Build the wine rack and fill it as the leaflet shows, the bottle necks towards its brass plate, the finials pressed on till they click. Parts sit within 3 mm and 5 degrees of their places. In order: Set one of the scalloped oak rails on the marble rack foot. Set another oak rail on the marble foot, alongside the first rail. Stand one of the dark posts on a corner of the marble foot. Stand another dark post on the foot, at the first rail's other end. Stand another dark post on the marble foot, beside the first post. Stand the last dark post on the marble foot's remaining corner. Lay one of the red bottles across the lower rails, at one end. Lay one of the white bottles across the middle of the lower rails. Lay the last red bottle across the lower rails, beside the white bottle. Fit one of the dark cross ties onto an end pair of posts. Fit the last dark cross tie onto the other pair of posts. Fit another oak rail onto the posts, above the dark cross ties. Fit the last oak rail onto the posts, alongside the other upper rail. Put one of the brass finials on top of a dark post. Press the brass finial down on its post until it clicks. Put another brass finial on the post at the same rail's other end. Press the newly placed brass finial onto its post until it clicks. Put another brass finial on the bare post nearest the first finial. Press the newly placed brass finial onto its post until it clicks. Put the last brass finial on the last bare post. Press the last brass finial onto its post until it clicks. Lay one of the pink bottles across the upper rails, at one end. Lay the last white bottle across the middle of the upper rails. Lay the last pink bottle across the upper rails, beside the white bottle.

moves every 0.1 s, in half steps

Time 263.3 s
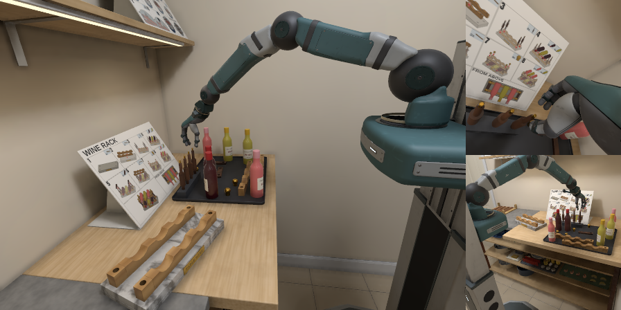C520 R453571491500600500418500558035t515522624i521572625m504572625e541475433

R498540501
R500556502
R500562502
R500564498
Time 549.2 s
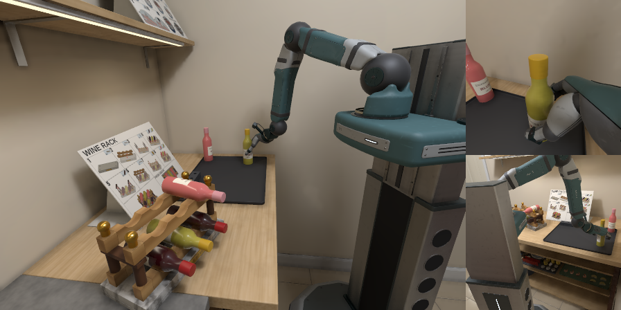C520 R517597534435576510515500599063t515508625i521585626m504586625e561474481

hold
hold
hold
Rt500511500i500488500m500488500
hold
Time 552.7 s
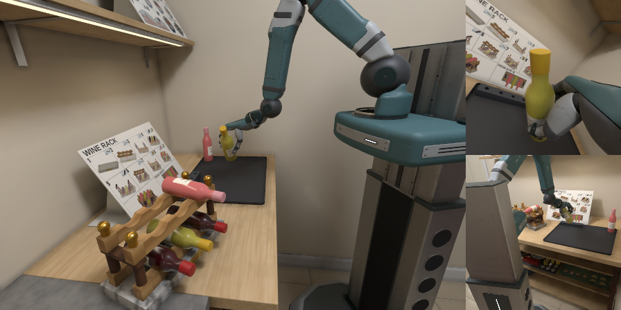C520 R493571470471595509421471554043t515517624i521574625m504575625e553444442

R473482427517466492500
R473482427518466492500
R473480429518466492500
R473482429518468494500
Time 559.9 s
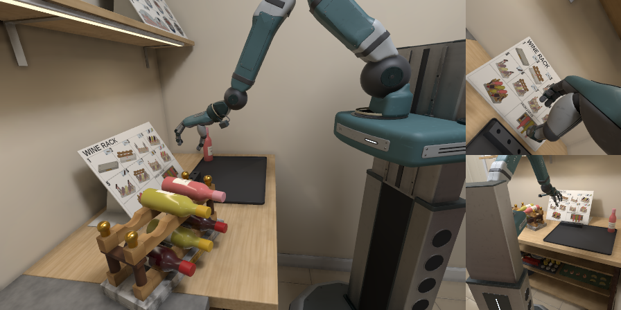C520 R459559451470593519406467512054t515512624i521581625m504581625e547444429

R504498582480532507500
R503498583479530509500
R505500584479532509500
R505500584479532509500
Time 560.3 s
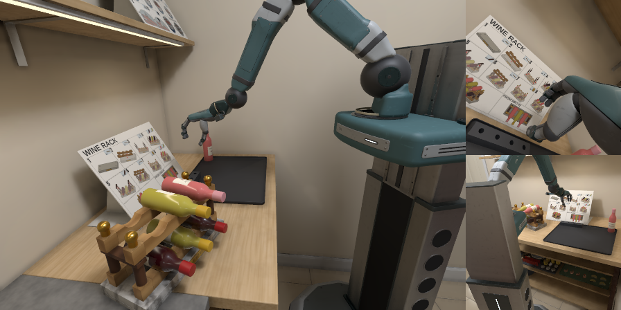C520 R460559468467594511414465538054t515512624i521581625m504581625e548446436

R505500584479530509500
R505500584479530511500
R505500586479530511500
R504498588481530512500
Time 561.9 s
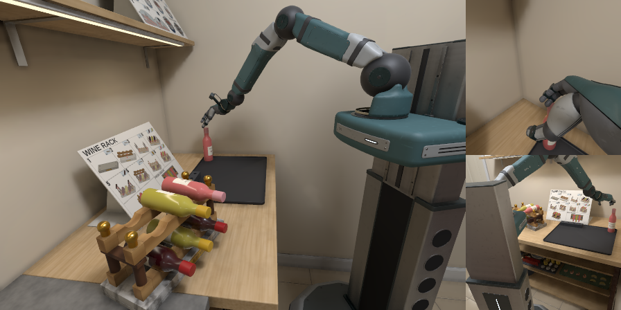C520 R462559539431573499490492599054t515512624i521581625m504581625e550464465

R510502589482526520500
R507512568488520515500
R507520545491514510500
R505516522
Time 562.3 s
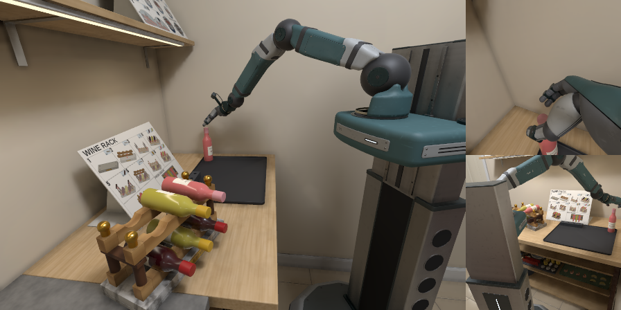C520 R463562552425566503504500600054t515512624i521581625m504581625e550472471

hold
hold
R502500500
R502506500t500495500i500505500m500505500
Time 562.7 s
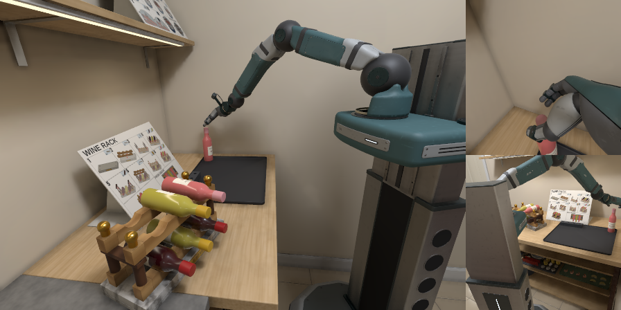C520 R463562552425566503504500600054t515512624i521581625m504581625e550473472

R500528502
R499552504t500496500
R499570504
R500576502
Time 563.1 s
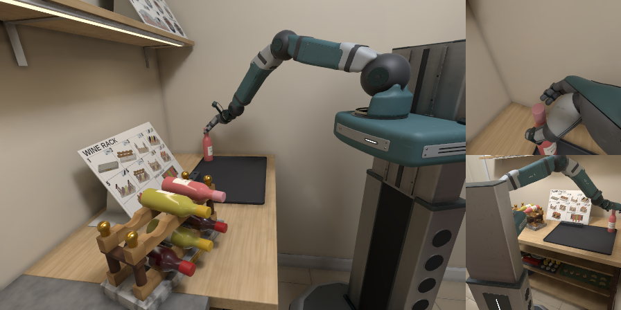C520 R463573553425566503504500600063t515508624i522586625m504586625e548480474

R500580500
R500580500
R502580500
R502576500
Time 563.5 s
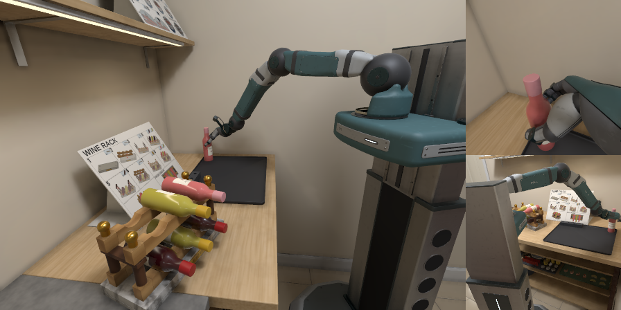C520 R463590553425566503504500600063t515508624i522586625m504586625e546494476

R502562500
R502544500
R502524500
R502508500
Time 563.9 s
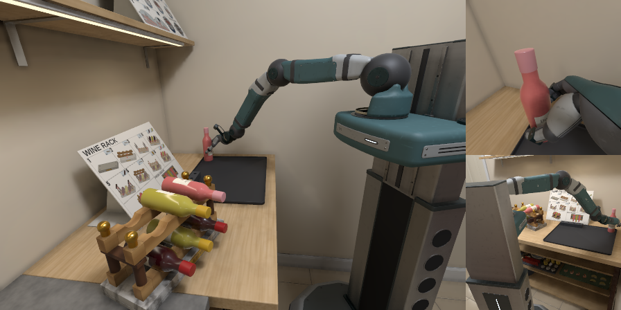C520 R463598553425566503504500600063t515508624i522586625m504586625e545503477

hold
hold
Rt500507500i500494500m500494500
Rt500513500i500488500m500488500
Rm500488500
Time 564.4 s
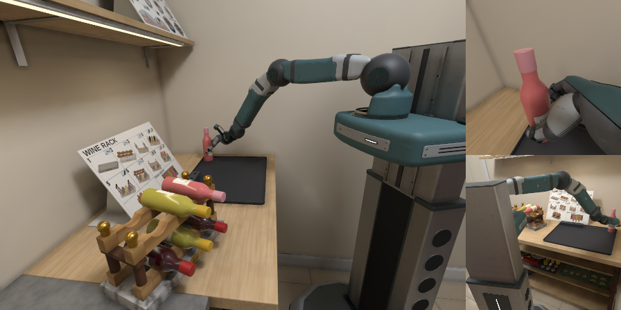C520 R463598553425566503504500600052t515514624i521580625m504580625e545503477

Rt501510499m500498499
Rt502522495i499488497m500496498
Rt503537489i499478495m500491497
Rt504538487i499475493m500488497
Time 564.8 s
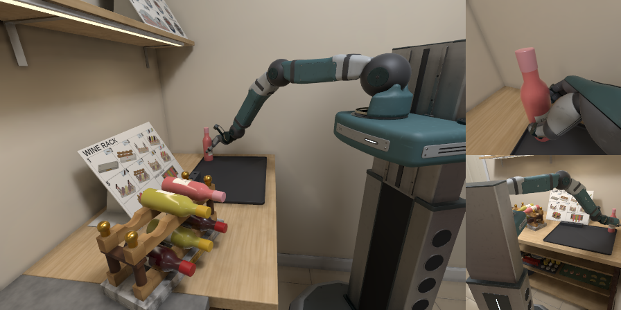C520 R463598553425566503504500600043t515519624i521577625m504578625e545503477

Rt504539486i499472492m500484496
Rt504538487
Rt504535489i499474494m500486497
Rt503531491i499478495m500488498
R500494498t503525493i499482496m500491498
R499468496t502520495i499486497m500493498
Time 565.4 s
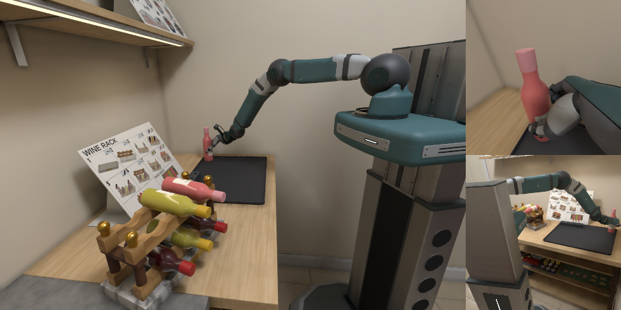C520 R464598553425566503504500600043t514519624i521576625m504577625e545502477

R499440489502498499500t502517497i499488498m501494499
R496428460508488492500t502516497i500489498
R494436426512480485500t502517497i500488498
R491452407515474481500t503521496i500487498m500493499
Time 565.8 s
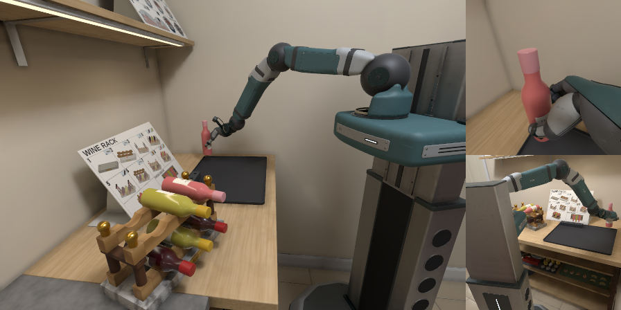C520 R463586545428570501497495600044t514518624i522576625m504577625e545487474

R489466400517472482500t503525495i499484497m500491498
R487476398517470482500t503527494i499483497
R488476396517470482500i499483496
R488476396519468482500t503525494
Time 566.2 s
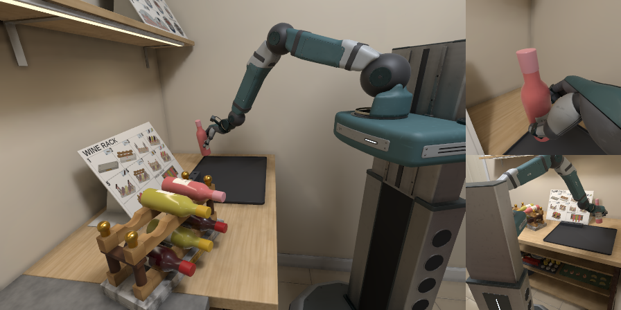C520 R462580524439579497475485596043t514518624i521576625m504577625e543474466

R488476396519468482500
R487478398519468482500t503524495i499484497
R487478399519468484500
R487478399519468484500
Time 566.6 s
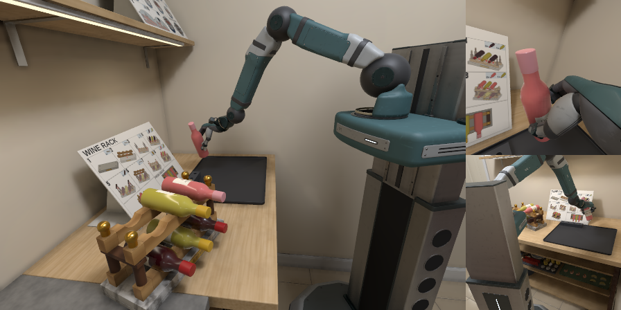C520 R460576504450586496452476584043t514518624i521576625m504577625e542465457

R489478400518468486500
R489480400518468486500t504523495i500486497m500493498
R488480402518468486500t504522495
R490478402519468488500t503522495i499487497
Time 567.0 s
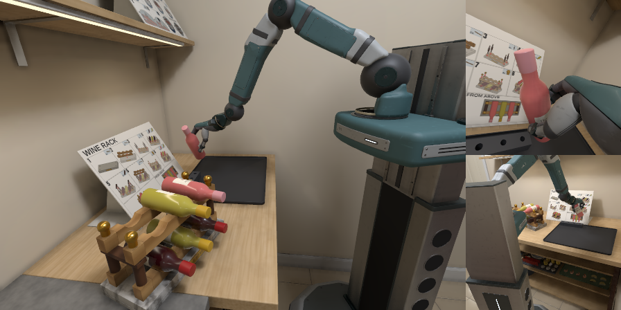C520 R458572484460592498432472567044t515517625i521576625m504576625e541458447

R490478404519468488500
R491480405519468488500t502523494i499486497
R491480405519468490500t502525494i500485497
R491480405519468490500t502526494i500484497m501492498
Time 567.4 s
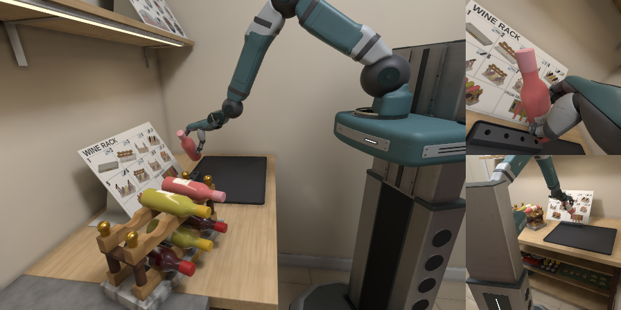C520 R457569465467594503416469545043t515518624i521576625m504576625e542452438

R491480407519468490500t502527493
R491480407518468492500
R493480407520468493500
R493480407520466493500t502525494m500492498
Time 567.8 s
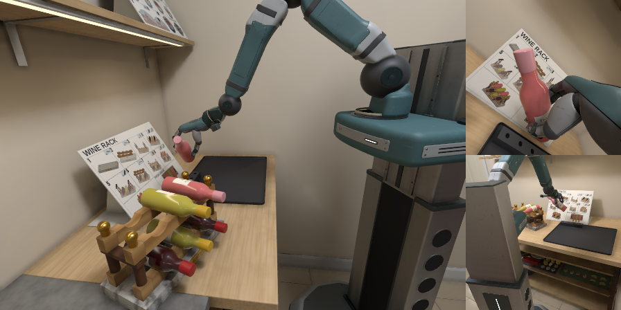C520 R455565447471595510407470519043t515518624i522576625m505577625e543448429

R493480407520466495500
R492480409519468497500
R494482410520468495500t502524495i499485497
R494480410520468495500
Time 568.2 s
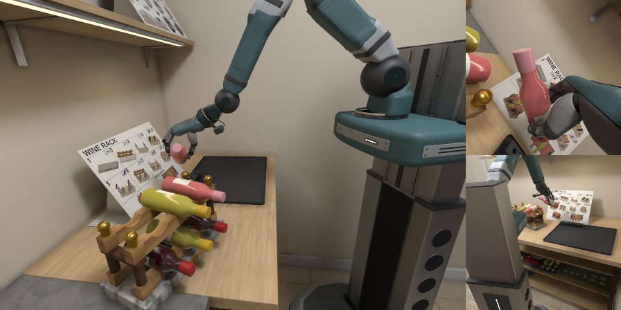C520 R454561429472594518404473491043t515518624i522576625m504576625e544445421

R495480408519468497500
R497482408519466499500t502523495i499486497m500493498
R497482408519466499500
R496480410519466499500
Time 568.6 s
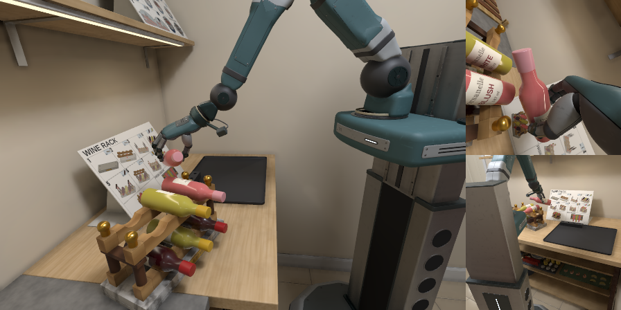C520 R452558411469592524409478465044t515518624i521576625m504576625e546443413

R494480410518466501500
R497482408520466501500
R497482408520466501500t501524494i499485497
R499482409520468501500
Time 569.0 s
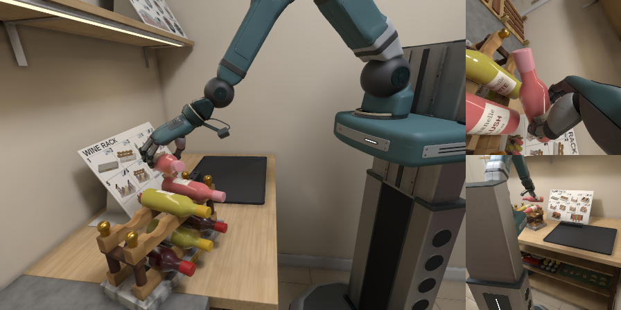C520 R451554393462587530421485440043t515518624i521576625m504576625e548443406

R499482409518468503500
R497480408520468503500t501525494i500484497m500492499
R499482409520466503500
R499488407519466505500
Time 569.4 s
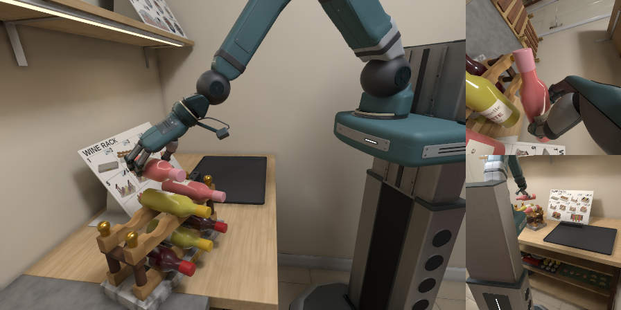C520 R449550375453582532438495422043t515518624i522576625m504577625e549443399

R498502411519468505500
R499536423515474504500
R499566440512480503500t500523495
R501572465506488501500
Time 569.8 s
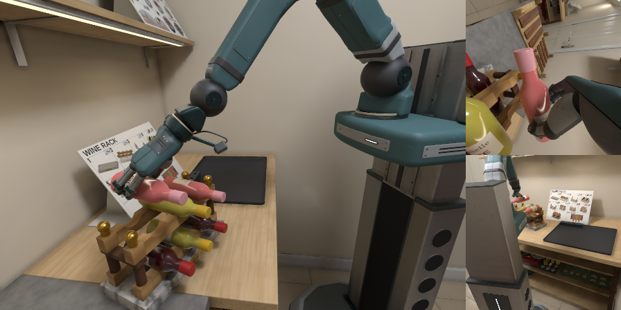C520 R448557359444577532454503411043t515518624i522576625m504577625e545449392

R502556486
R505530497t500522495i499485497m501493498
hold
hold
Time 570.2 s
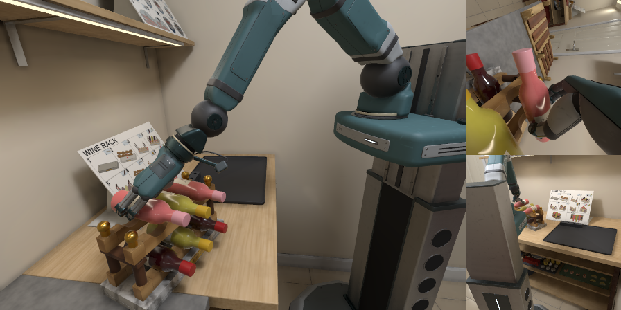C520 R448565357443576531456504410044t515518624i522576625m505577625e541454389

hold
R502516500t501524494m500492498
R501534502
R501538502
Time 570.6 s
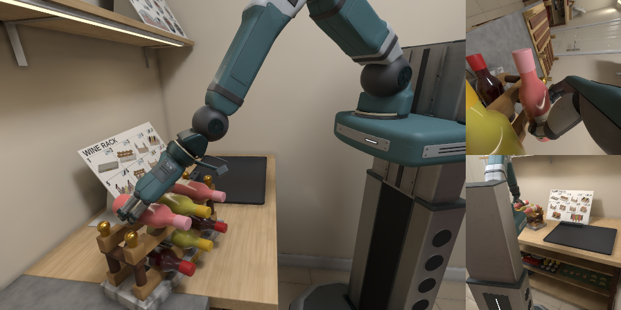C520 R449569357443576531456504410043t514518624i522576625m505577625e539456389

R500528500
R502514500498500501500i499484496
hold
R502500500500500500500
